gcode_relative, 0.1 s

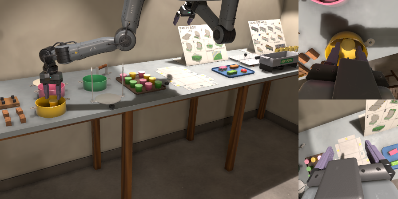R 490 -246 1138, 56 0 -83, 0 -100 0, 94. L 173 631 865, 0 0 -100, -46 -89 0, 47. Base. Camera -1246 771 1469, 83 -39 -41, -40 -91 4

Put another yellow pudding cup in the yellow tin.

T2 G91 G1 X11.1 Y-13.0 Z16.9 A0.0 B0.0 C0.0 S58.2
